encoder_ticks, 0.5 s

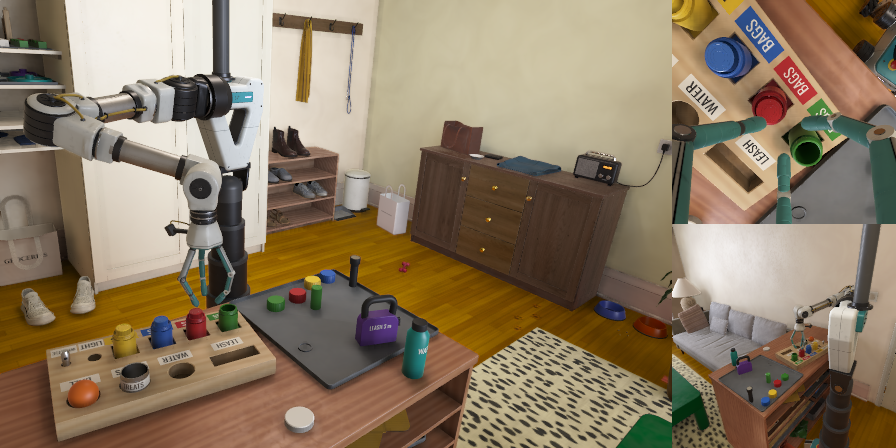R joints 77 83 -98 127 77 -74 -46, 400 -407 133, -1 2 -100, -2 100 2, 44, tips 0 -29 199, 25 14 199, -24 14 199. Torso joints 446. Base. Camera 1262 -1061 738, -56 75 -35, 78 62 8
2923,2996,933,3491,2920,1209,1528,44,0,-29,199,25,14,199,-24,14,199,446,0,0,2048

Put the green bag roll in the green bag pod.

2936,2807,937,3522,2895,1154,1748,44,0,-28,199,25,14,199,-24,14,199,446,0,0,2048
